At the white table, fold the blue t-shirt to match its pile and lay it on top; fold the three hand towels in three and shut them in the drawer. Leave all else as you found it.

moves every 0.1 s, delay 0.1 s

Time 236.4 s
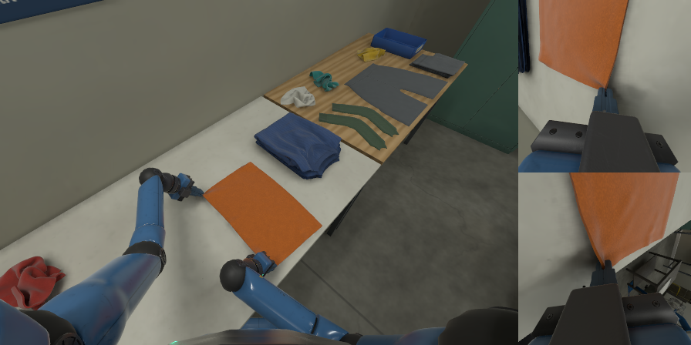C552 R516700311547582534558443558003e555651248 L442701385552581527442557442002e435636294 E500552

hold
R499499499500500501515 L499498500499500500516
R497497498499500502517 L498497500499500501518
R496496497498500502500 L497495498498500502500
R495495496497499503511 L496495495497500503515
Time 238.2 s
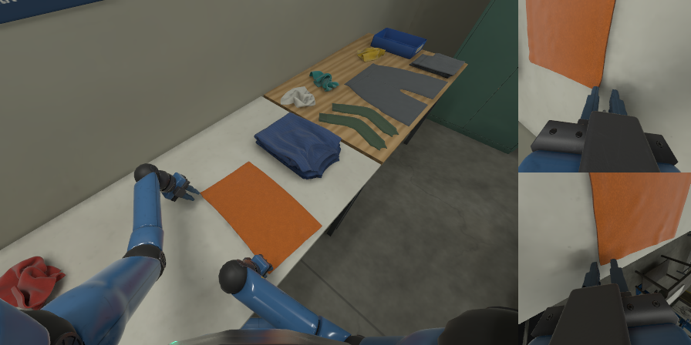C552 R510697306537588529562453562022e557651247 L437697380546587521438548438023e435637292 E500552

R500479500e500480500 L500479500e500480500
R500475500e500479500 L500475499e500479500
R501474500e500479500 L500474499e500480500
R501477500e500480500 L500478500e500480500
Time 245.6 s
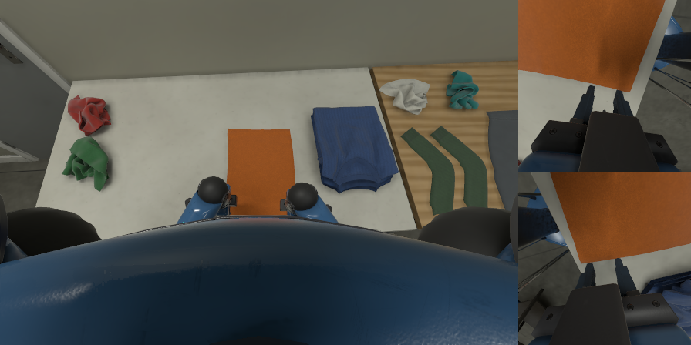C569 R532697294500600505501495600038e577641225 L476697296500600504498504400037e433641225 E500569

R501512485497500501500 L502512478498499501500
R501520485498500500500 L501520481497500500500
R500526485498500500500 L501525485
R500523488498500500500 L500523489498500500500
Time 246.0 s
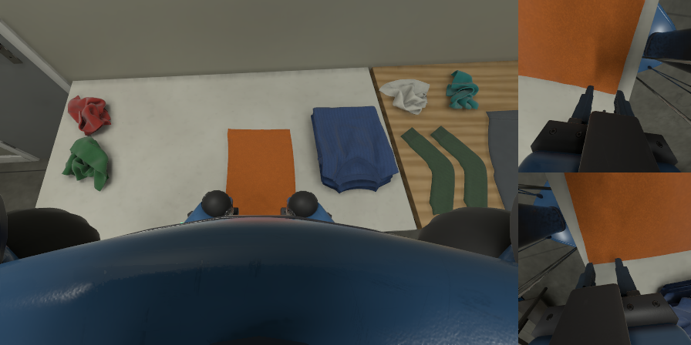C569 R532705287500600501501499600038e580639223 L476705287500600501499501400040e428640223 E500569

R500516492 L500516493
R500508496 L500508497
hold
L500500500
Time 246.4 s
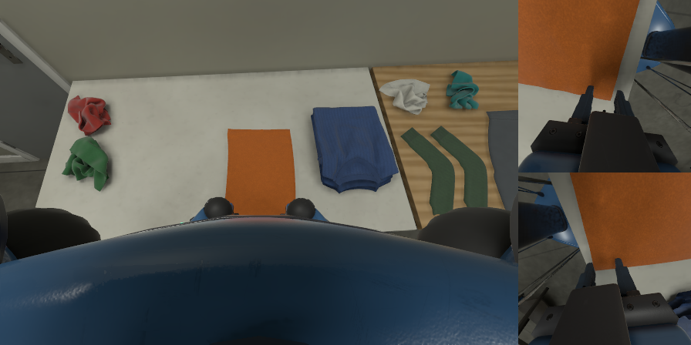C569 R532710285500600500501500600038e581639223 L476709285500600500499500400040e427639223 E500569

hold
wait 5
R499502501 L500502501
R499504501 L499504501
R499507500 L499507502
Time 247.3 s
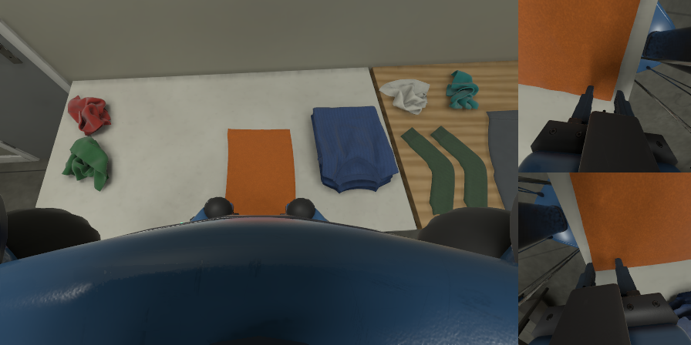C569 R532710285500600500501500600038e581639223 L476710286500600500499500400040e428639223 E500569

R499509500 L498509503
R499508501 L498508503
R499507501 L499507502500500499500
R499505500 L499506501
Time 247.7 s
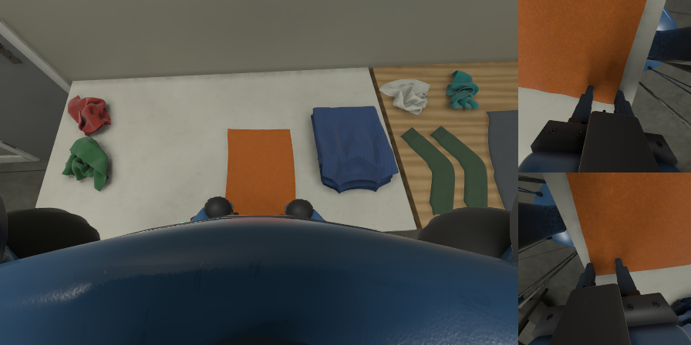C569 R531714285500600500501500600038e581639224 L475714287500600500499500400040e429640223 E500569

R500504500499500500500 L499504501
R500502500
hold
hold
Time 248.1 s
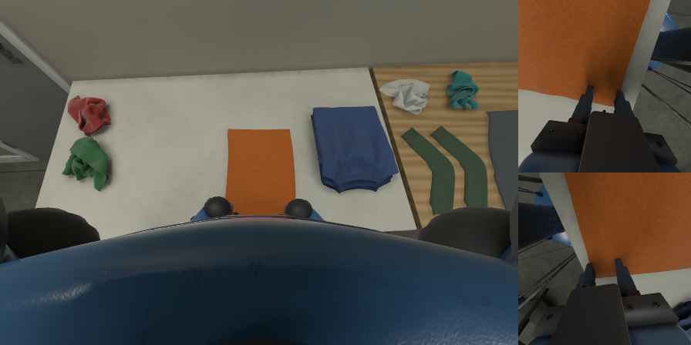C569 R531715285500600499501501600038e580640225 L475715287501600500499500400040e430640223 E500569

hold
R500502500 L500501499
R500504500 L500502499
R500504500
R500504500 L500501500
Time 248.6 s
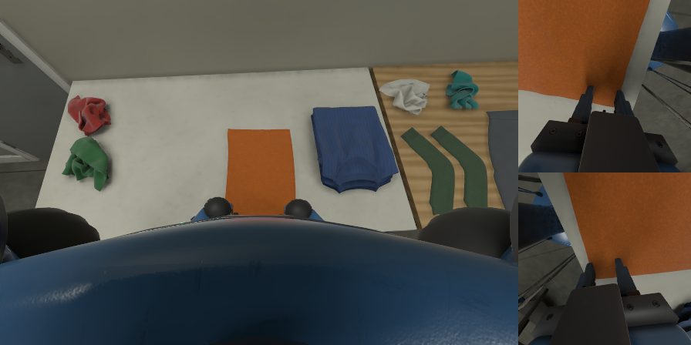C569 R531716285500600500501500600038e580640225 L475716287501600500499500400040e430640224 E500569

R500506500 L500502500
R500506500500500500495 L500503501500500500492
L500503502
R500505502499500500490 L500502503499500500490
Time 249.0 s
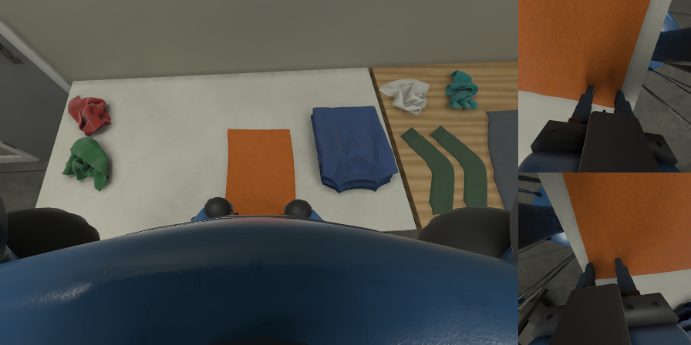C569 R531716286500600500501500600038e580640225 L475716288501600500499500400037e430640224 E500569

R500504503 L500502503
R501505502499500500490 L500502503500500500490
R501504502 L500502504500500500490
R501504501500500500490 L499502503500500500495
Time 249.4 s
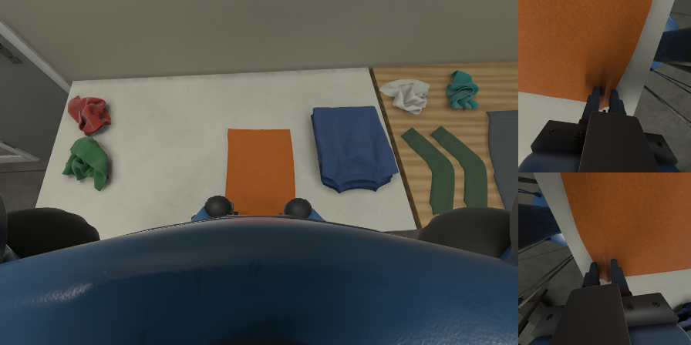C569 R531716287500600500501500600023e579640225 L475716289501600500499500400020e431641224 E500569

R501504502500500500490 L500502503
R501504502499500500496 L500502503500500500494
R501504502 L500502504
R501504502499500499496 L500502503500500500497
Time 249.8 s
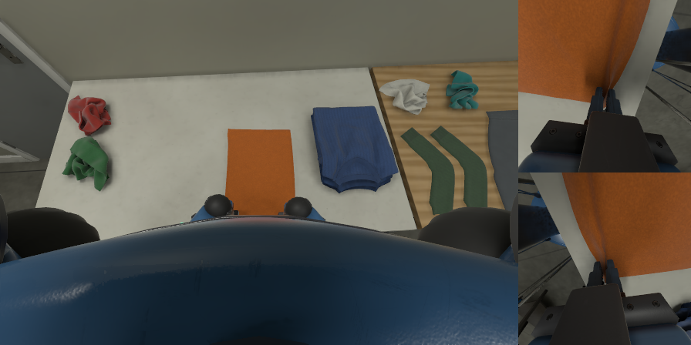C569 R531716288499600500502500600011e578640226 L475716290501600500499500400010e432641225 E500569

R501504503 L500503503
R501505503 L500502504
R501505503500500500500 L500502504
R501504504 L500503504
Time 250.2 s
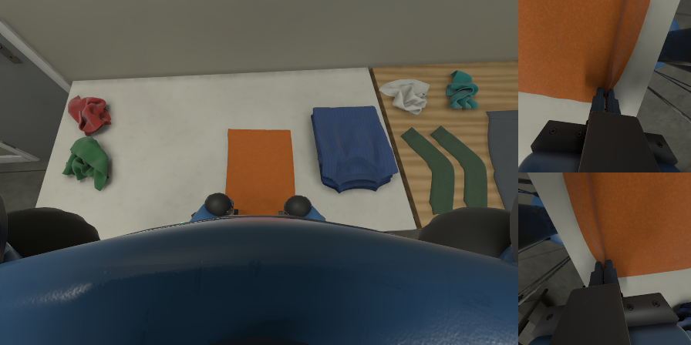C569 R531716289500600500502500600007e577641226 L475716291501600500498500400007e432641226 E500569

hold
hold
hold
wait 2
R500499502 L499497502
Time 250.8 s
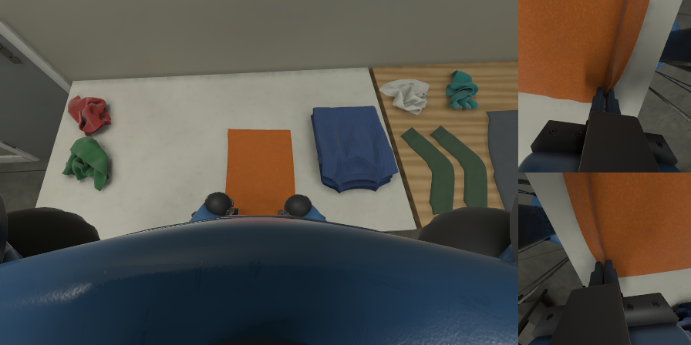C569 R531716289500600500502500600007e577641226 L475716291501600500498500400007e433641226 E500569

R500492503 L499491504500500501500
R500484506 L500483506
R501479508 L501478509
R501478511 L500478512
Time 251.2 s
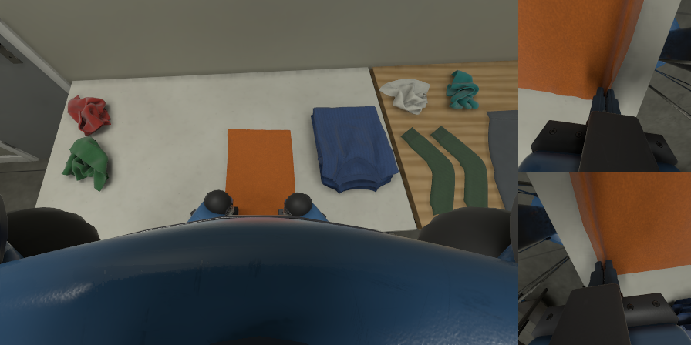C569 R531711290500600500501500600006e576641225 L475711292500600500498500400007e433641225 E500569

R500479515 L500479515
R500482519 L501482519
R501486521 L501486522
R501488523499500500500 L500488523498500500500
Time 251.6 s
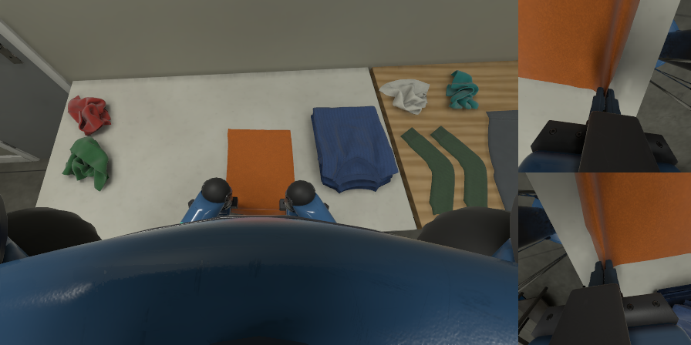C569 R532703298500600500502500600006e571643230 L475702300500600500498500400007e439644230 E500569

R501490524497500500500 L500490524497500500500
R500492524496500500500 L501492524496500501500
R500494524495500499500 L501494524495500501500
R501496524495500499500 L500496525495500501500
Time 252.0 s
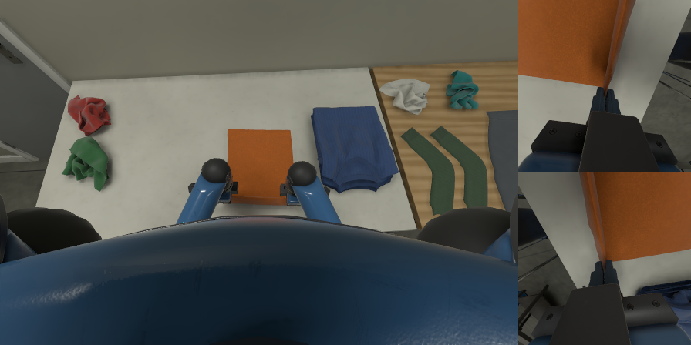C569 R532699308500600495501505600006e563646240 L476698310500600495498495400007e446646242 E500569

R501499525494500500500 L500499525495500500500
R501502525494500500500 L501502525494500500500
R500503524493500500500 L501503524493500500500
R500504523493500500500 L501504523492500500500
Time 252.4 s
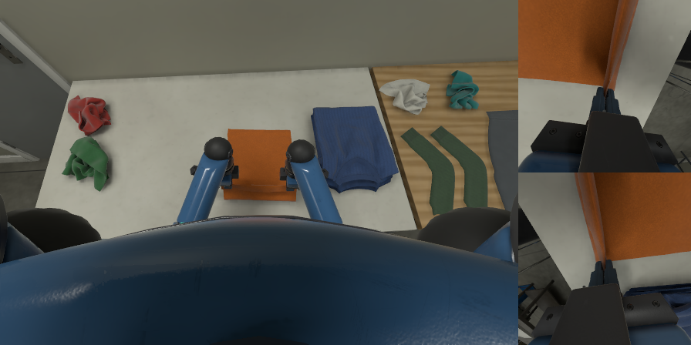C569 R532699319500599486501514599006e557647254 L476698321500599486498486401007e451647256 E500569

R501505523492500500500 L500506523492500501500
R501508522492500500500 L500508522492500501500
R500511521491500500500 L501511521492500500500
R500514518490500500500 L501514518491500500500
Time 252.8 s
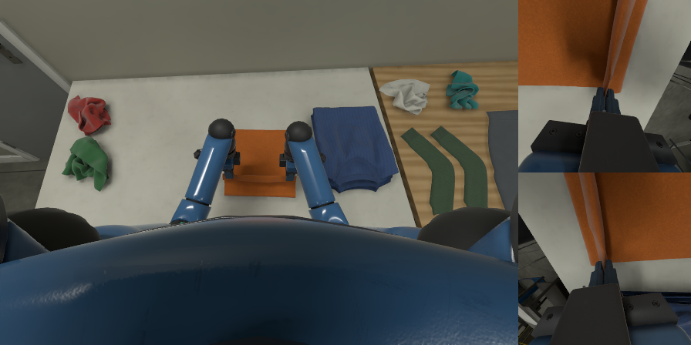C569 R532702329500596473501527596006e553645270 L476701331499596473498473404006e455645272 E500569

R501516516490500500490 L500516515490500500500
R500516511491500500500 L500516512490500500500
R500515507492500500500 L500515508491499500500
R500513504493500500500 L500512504493500500500
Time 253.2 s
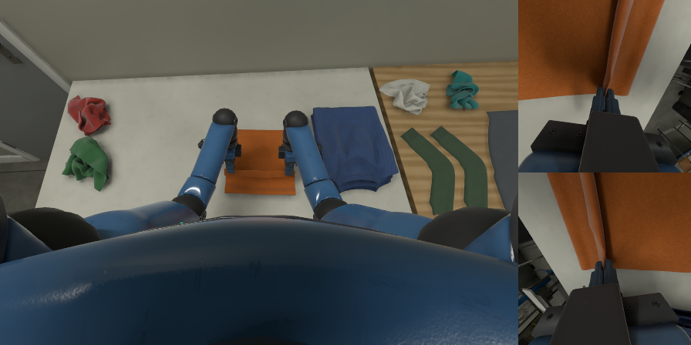C569 R532709335500591459501541591006e550641284 L476708337499591459499459409006e458640286 E500569

R500509502495500500500 L500509501495500500500
R500504500
R500501500499500500500
R500500499 L500500499
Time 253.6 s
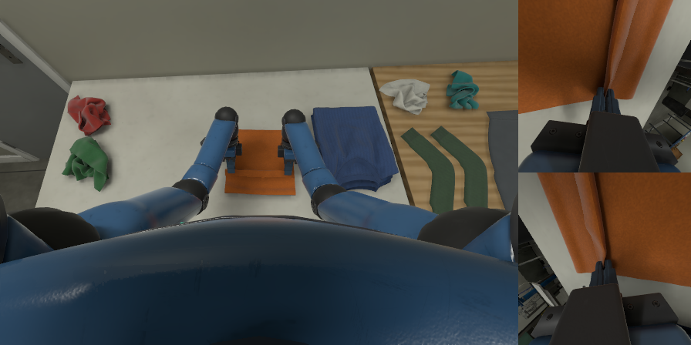C569 R532712336500588453501547588005e550639288 L476712338499588453499453412006e459638290 E500569

hold
hold
hold
R500499501501500501514 L500499502501500500503
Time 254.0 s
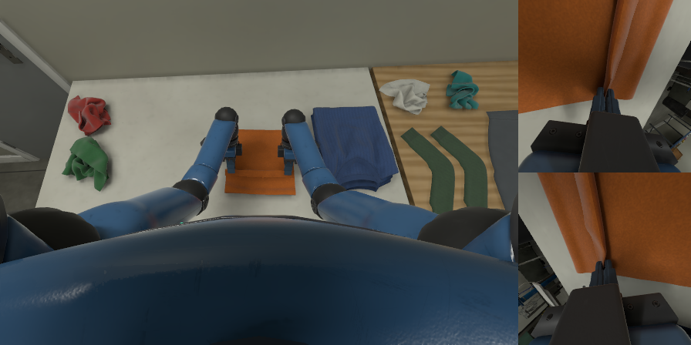C569 R532712336500588453501547588005e550639289 L476712338499588453499453412006e459638290 E500569

R500497502502500501519 L500499503502500500517
R501497504503500500500 L500498504503500500500
R501497505504500500520 L500498505504500500526
R500497506505500500500 L500498506504500500500
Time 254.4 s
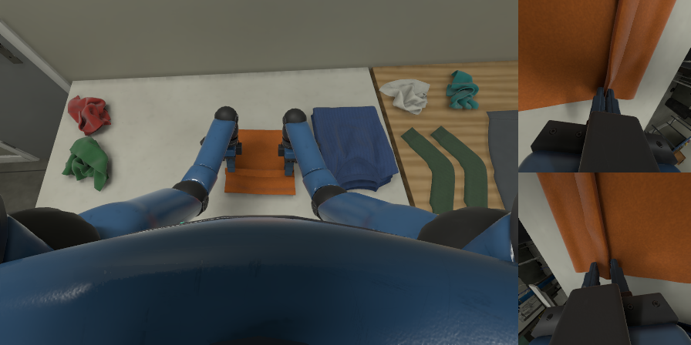C569 R533711338499590457501543590032e550640287 L476711340499590457499457410017e459639290 E500569

R500498506505500500509 L500498506504500500523
R500499506505500500500 L500498506505500500500
R500499505505500500506 L500499505505500500507
R500499504505500500500 L500500504505500500500
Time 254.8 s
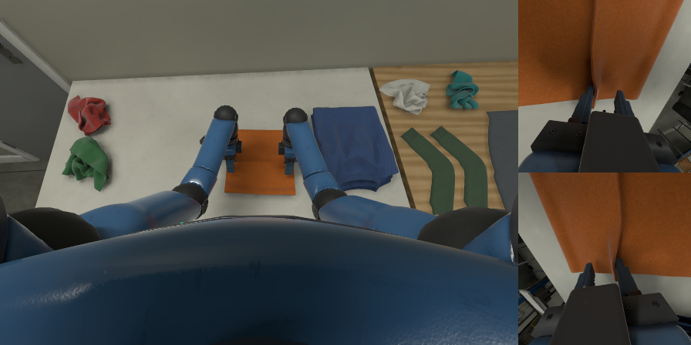C569 R533711340499593464501536593047e550641285 L476711342499593463499463407047e458639288 E500569

R500499504504500500503 L500500504505500500503
R500500503503500500500 L501499503504500500500
R500500502502500500500 L501499502
R500500501 L500500501
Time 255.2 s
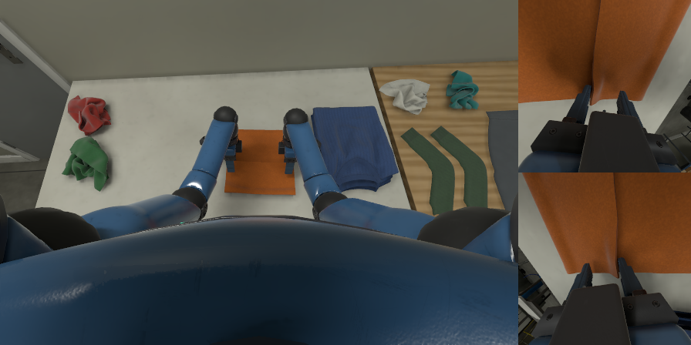C569 R533710342499595469501531595050e551641283 L476710344499595469499469405050e458640286 E500569

hold
hold
hold
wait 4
R500499503503500499500 L499499502503500500500
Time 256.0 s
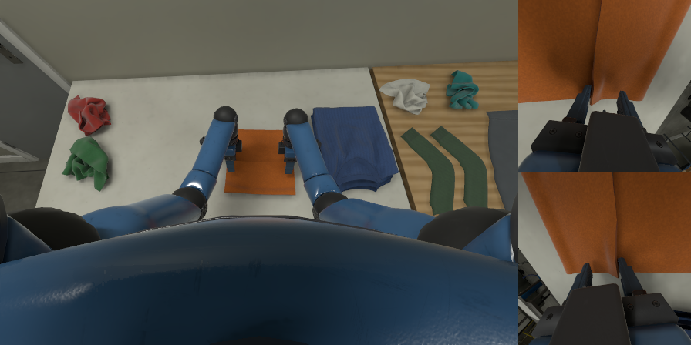C569 R533710342499595469501531595050e551641283 L476710344499595468499468405050e458640286 E500569

R500499507506500499500 L499499506506501500500
R500498511508500500500 L500498510508501499500
R499497515509500500497 L501497515509500499497
R499496519509500499500 L500496519510499500500
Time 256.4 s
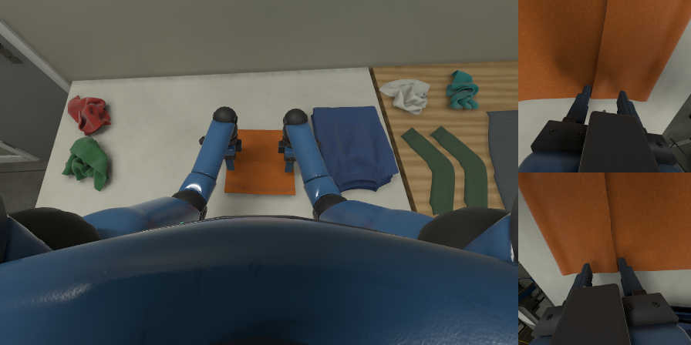C569 R533710346500598478501522598050e551642282 L476710347500597478498478403050e458641284 E500569

R500496522510500499500 L500496521510499500494
R500495526510500500500 L500495524510500500500
R499495529509499500494 L500494528510500500497
R499495530508499500500 L500495529508499500500
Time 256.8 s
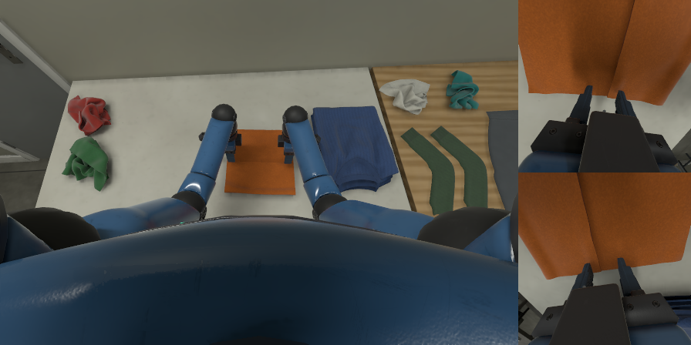C569 R532708356500600492501508600041e550641284 L476708357500600492499492400041e458640285 E500569

R500495530507499500500 L499496528506499500500
R500497529504500500500 L499498527504500500500
R499500527 L499500526502500500500
R499503526 L499503525
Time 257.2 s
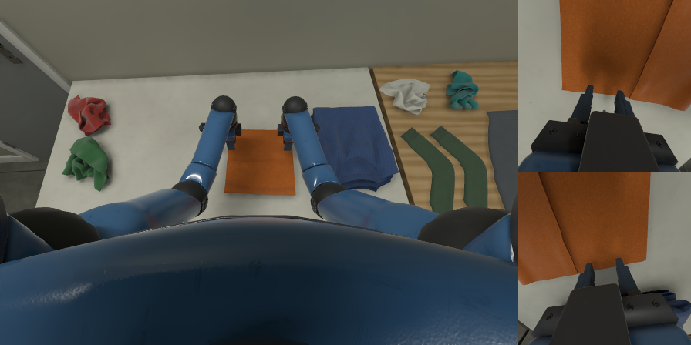C569 R532707369500600500500500600041e549637294 L476707370500600500499500400041e459636294 E500569

R499506526 L500506524
R499507523 L500507521
R500508519 L499507518
R500506515501500500500 L499506514
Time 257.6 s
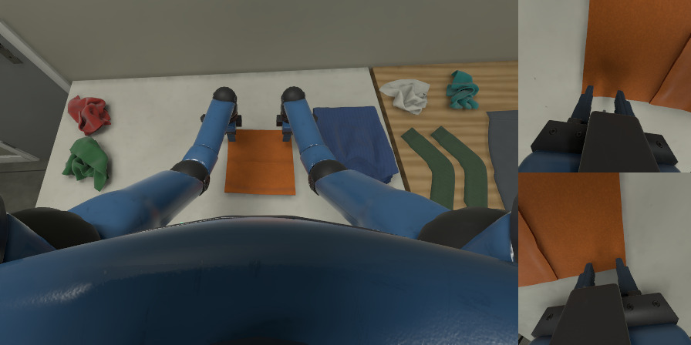C569 R532710380500600500500500600041e547629306 L475710380500600500499500400041e460629305 E500569

R500504510 L500504509
R500502504 L500502504
R500500501
hold
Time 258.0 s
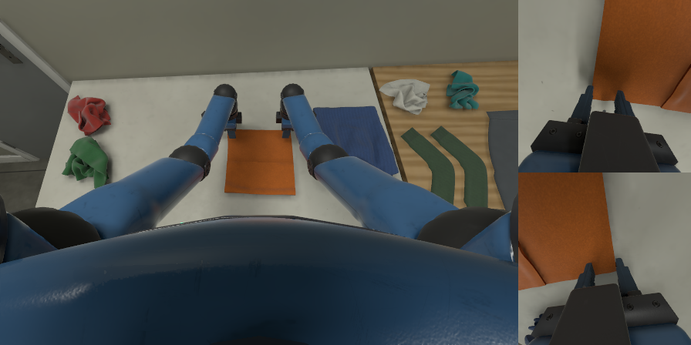C569 R532712383500600500500500600041e546626309 L475712383500600500499500400041e461626309 E500569

hold
R500502498 L500502500
R500504497 L500504500
R500505497 L500505499
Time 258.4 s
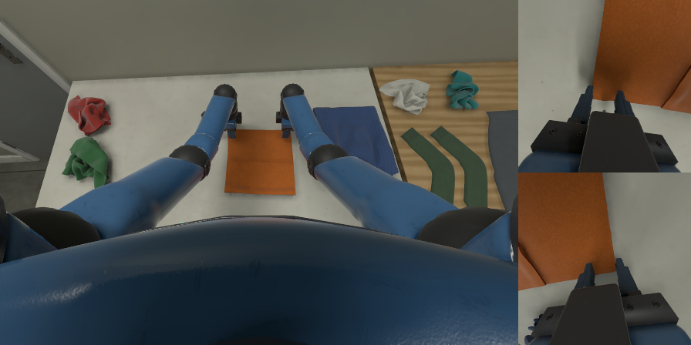C569 R532712383500600500500500600041e546626309 L475712383500600501499501400041e461626309 E500569

R500505497 L500505499
R500505496 L500505499500499500500
R500505497500499501500 L500505499
R500503498
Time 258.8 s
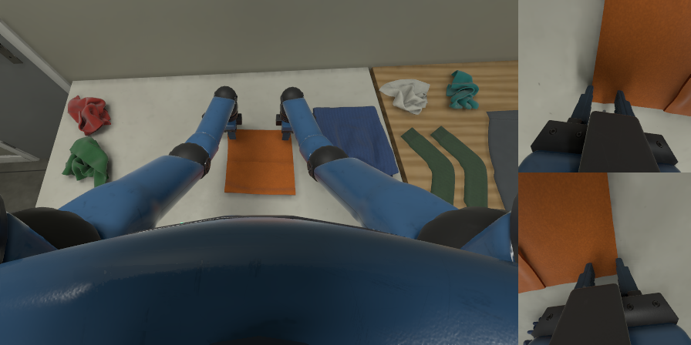C569 R532715382500600500500500600041e546627309 L475715383500600500500500400041e461625310 E500569

R500501499500500500500
hold
R500499500500500500497
R500499500500500500496 L500500500
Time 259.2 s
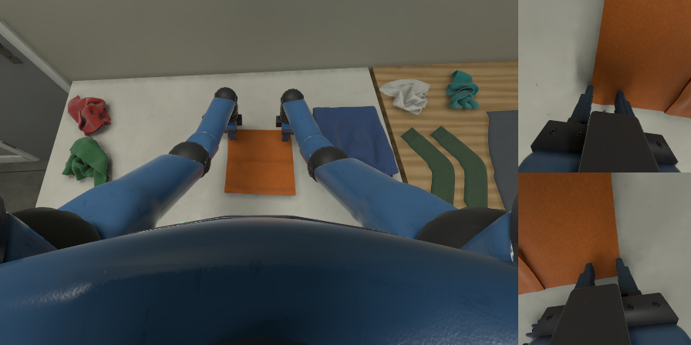C569 R532715381500600500500500600041e546627308 L475715383500600500500500400041e461625310 E500569

R500502500500500500509 L500502500
R500505500 L500503500
R500506500 L500503500500500500497
R500506500 L500504500
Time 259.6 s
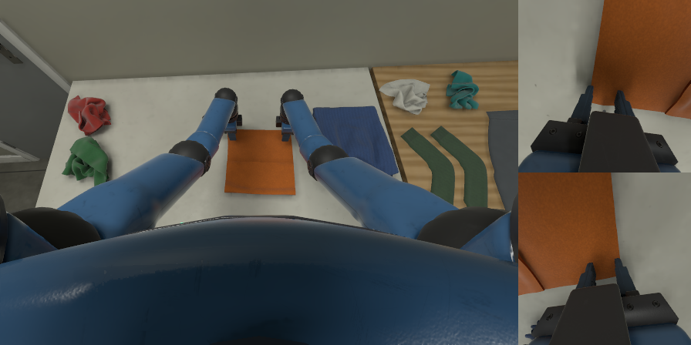C569 R532716382500600500500500600037e546626310 L475716383500600500500500400041e461624312 E500569

R500508499 L500505500
R500508499499500500493 L500505500499500500490
R500507498 L500505499
R500507497500500500490 L500505499500500500496
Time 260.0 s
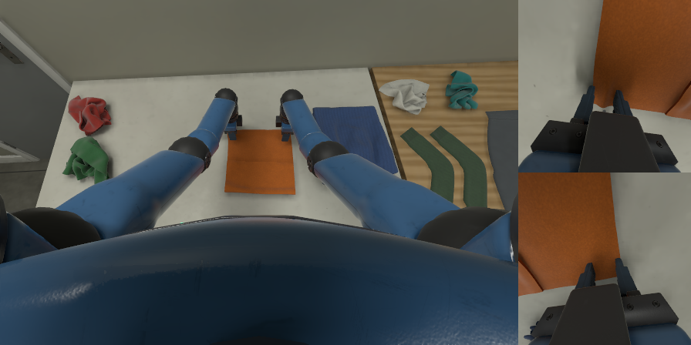C569 R532716383500600500500500600039e546625312 L475716384500600500500500400032e462623314 E500569

R500507496 L500505498
R500506495500500500490 L500505496500500500492
R500507495499500500490 L500505496
R501507496499500500496 L499505497499500500496
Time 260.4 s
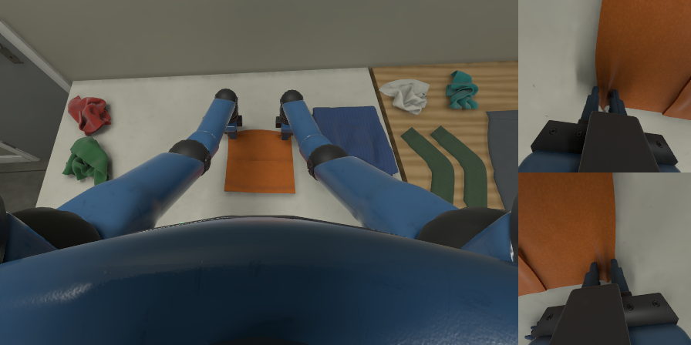C569 R531716382500600501500499600019e546627310 L475716383500600501500501400020e461625311 E500569

R501506495 L499505496
R501506495499500500494 L499505496500500500493
R500507495 L500505495
R500507495500500500496 L500505496499500500497
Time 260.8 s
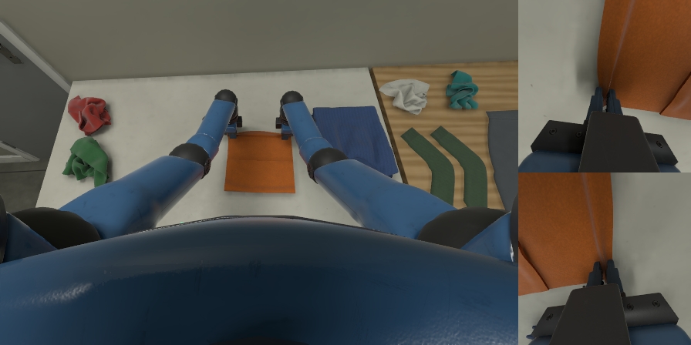C569 R531716381500600501500499600011e546628308 L475716382500600501500501400010e461627309 E500569

R500506495 L499504496
R501506495 L499504496
R501507494 L500505496
L500505495
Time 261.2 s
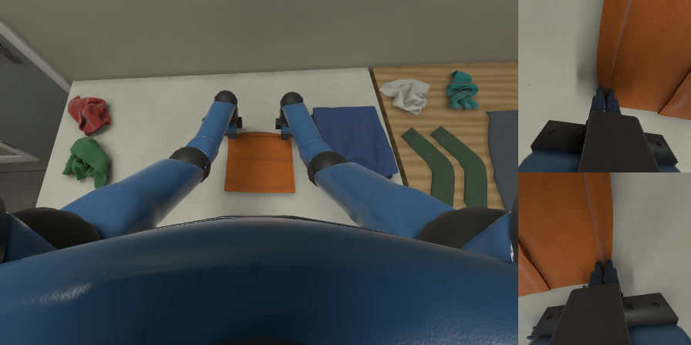C569 R531716380500600501499499600007e547629306 L475716381500600501500501400007e461627308 E500569

R501506494
hold
R501507496
hold
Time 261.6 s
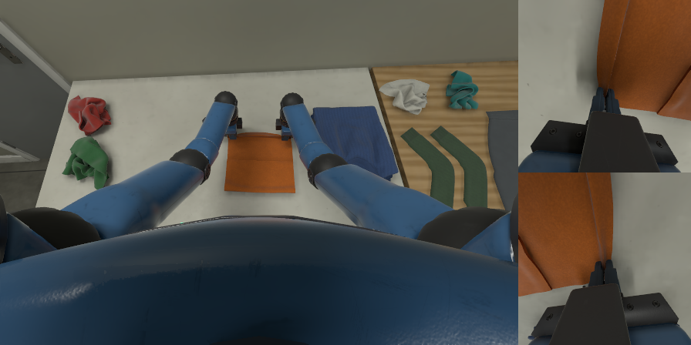C569 R531716379500600501499499600007e547630306 L475716381500600501500501400007e461628308 E500569

hold
R501502496498501500500 L500499497499501500500
R501495495 L500493495
R500487494500501500500 L500485495500501500500
R500480492501502500500 L500480492501501500500
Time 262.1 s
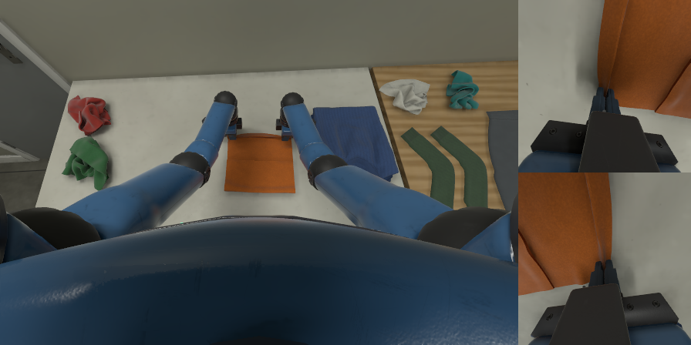C569 R532714377500600500500500600006e547632301 L475714378500600500499500400006e460631303 E500569

R500478488503501500500 L500479489503501500500
R500480485504500500500 L500481486505500500500
R501483482506500499500 L500483483507500500500
R501485481508500499500 L500485481508500500500
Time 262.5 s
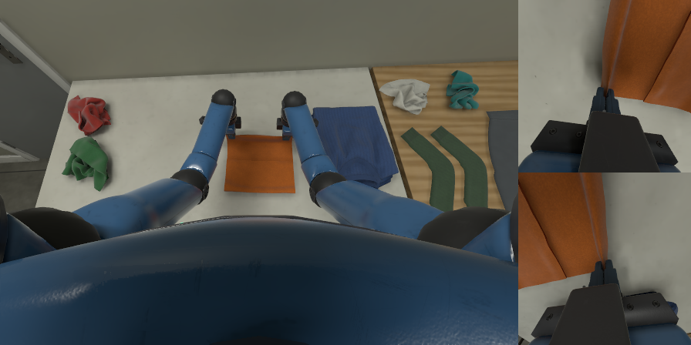C569 R532705373500600505502495600006e549639290 L475705374500600506499506400006e458638291 E500569

R500488480508500500500 L500488481507500500500
R500489479507500500500 L500490480507500500500
R501491478506500500500 L500491479507500500500
R501492478506500500500 L500493478506500500500
